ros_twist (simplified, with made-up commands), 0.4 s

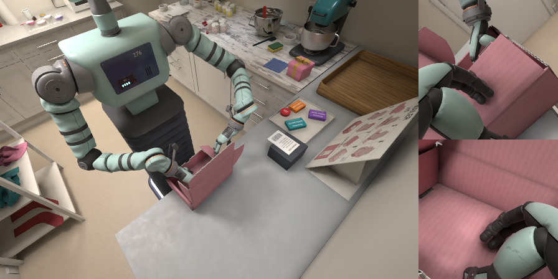R 385 -16 921, -10 49 -87, 99 5 -9, 34, tips 13 15 104, 18 63 105, 4 62 105. L 399 134 997, 1 -9 -100, -7 99 -9, 54, tips 12 -5 104, 18 -71 105, 3 -72 105. Base. Camera 748 -174 1676, -50 35 -79, 64 76 -7

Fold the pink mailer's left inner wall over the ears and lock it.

right_twist: {linear: {x: 0.000, y: -0.002, z: 0.000}, angular: {x: 0.00, y: 0.00, z: 0.00}}
right_gripper: {position: 0.036}
right_thumb: {thumb_x: 0.000, thumb_y: 0.000, thumb_z: 0.000}
right_index: {index_x: 0.000, index_y: 0.000, index_z: 0.000}
right_middle: {middle_x: 0.000, middle_y: 0.003, middle_z: 0.000}
left_twist: {linear: {x: 0.006, y: -0.068, z: -0.083}, angular: {x: 0.41, y: 0.02, z: 0.00}}
left_gripper: {position: 0.047}
left_thumb: {thumb_x: 0.000, thumb_y: -0.012, thumb_z: 0.000}
left_index: {index_x: 0.000, index_y: 0.017, index_z: 0.000}
left_middle: {middle_x: 0.003, middle_y: 0.019, middle_z: -0.001}
cmd_vel: {linear: {x: 0.000, y: 0.000}, angular: {z: 0.000}}
